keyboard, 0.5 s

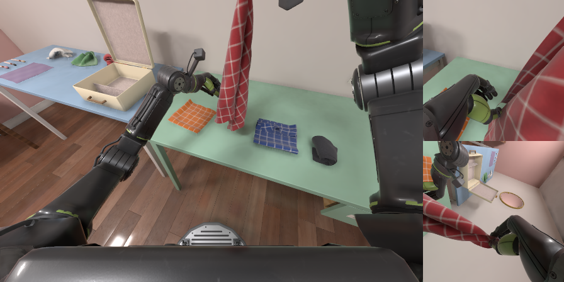R 77 3 450, 31 35 88, -94 0 33, 0, tips 16 49 123, 21 56 127, 4 51 126, -13 47 122, -27 49 110. L 39 330 507, 76 65 3, 3 1 -100, 26, tips 15 -27 124, 21 -68 125, 4 -68 125, -13 -67 121, -28 -69 109. Base. Head 0 52. Camera 719, 0 79 61, 100 0 0

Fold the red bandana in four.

L> d17 w11 e8 x1 index 0 1 0 middle 0 1 0 ring 0 1 0
